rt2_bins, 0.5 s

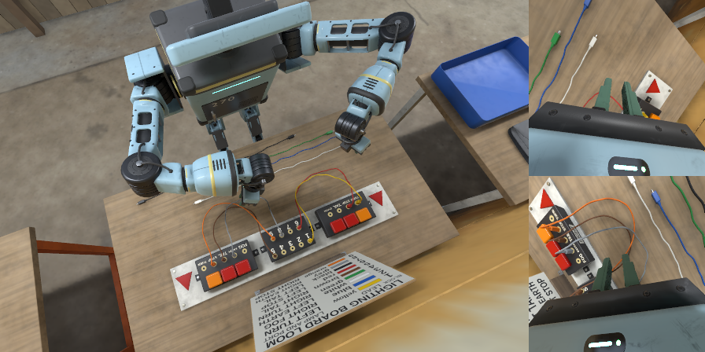R 468 -126 1025, 6 -38 -92, -92 34 -20, 20. L 453 336 1026, 8 38 -92, 93 31 21, 20. Base. Camera 689 -137 1885, -30 13 -95, 40 91 0

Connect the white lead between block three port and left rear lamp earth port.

0 81 77 94 75 165 154 209 94 136 93 182 164 100 209 128 128 128
